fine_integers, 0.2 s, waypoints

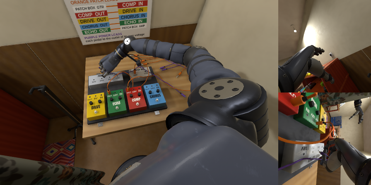R 605 -239 95, 61 25 -75, -35 94 4, 0, tips 19 36 107, 22 55 109, 7 45 63, -10 43 56, -22 42 50. L 521 285 298, 87 0 -50, -50 0 -87, 96, tips 15 12 123, 21 -106 124, 4 -106 125, -13 -107 122, -28 -104 102. Base. Head -42 55. Camera 103 -49 605, 42 -39 -82, -67 -74 0
60462,-23859,9479,-4104,23939,2050,0,1894,3628,10678,2194,5516,10886,652,4533,6279,-1025,4349,5574,-2185,4241,5035,52118,28454,29828,-15820,15837,-9182,9600,1511,1199,12309,2107,-10568,12423,401,-10621,12529,-1251,-10688,12155,-2812,-10439,10220,0,0,0,-7409,9636

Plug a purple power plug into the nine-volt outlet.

60508,-23710,9357,-2795,25154,1506,0,2232,4737,10074,2076,4420,10182,654,4531,6287,-1038,4355,5578,-2135,4241,5034,52131,28460,29816,-15822,15840,-9183,9600,1511,1199,12309,2107,-10567,12423,401,-10621,12529,-1251,-10689,12155,-2812,-10439,10221,8,0,2,-7404,9635
